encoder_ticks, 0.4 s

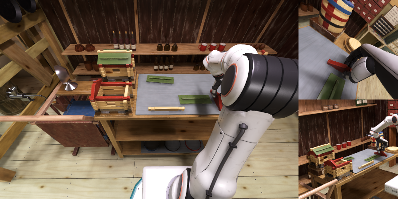R joints 18 15 104 -62 66 77, 569 -293 63, 0 0 -100, 1 -100 0, 25, tips 21 43 177, 33 89 178, 9 90 178, -14 57 94, -30 55 84. Torso joints 369. Base. Camera 20 155 634, 67 -1 -74, -1 -100 0
2255,2224,3228,1348,2794,2928,25,21,43,177,33,89,178,9,90,178,-14,57,94,-30,55,84,369,0,0,2048

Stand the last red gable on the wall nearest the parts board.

2254,2225,3227,1348,2793,2929,0,21,50,177,33,83,178,9,82,178,-14,58,93,-30,55,84,369,0,0,2048
